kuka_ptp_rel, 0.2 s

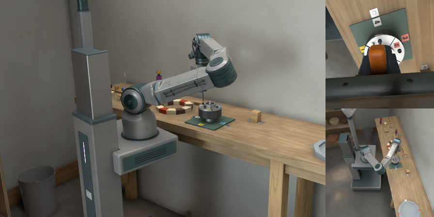R joints 66 72 112 125 119 -96 -25, 414 -10 151, -1 1 -100, 100 -1 -1, 17. Torso joints 434. Base. Camera -892 -1448 720, 57 76 -32, 79 -61 -4

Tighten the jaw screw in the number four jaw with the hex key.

PTP_REL {A1 -0.27, A2 0.47, A3 0.31, A4 0.26, A5 -0.26, A6 -0.78, A7 -22.87}
GRIP(0.0)
